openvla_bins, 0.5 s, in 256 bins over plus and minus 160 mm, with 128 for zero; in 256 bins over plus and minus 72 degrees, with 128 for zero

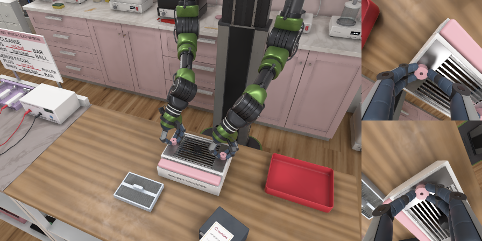R -30 81 1052, 5 71 70, 78 -47 42, 17, tips 0 -19 144, 12 15 146, -12 15 145. L 164 131 985, 6 72 69, -98 17 -9, 17, tips 0 19 145, 12 -15 146, -12 -16 146. Base. Camera 887, -5 -73 -69

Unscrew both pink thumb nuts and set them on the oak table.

128 128 127 126 101 103 5 128 128 128 128 128 128 128 128 128 127 128 128 126 101 103 5 128 128 128 128 128 128 128 128 128 128 128 128
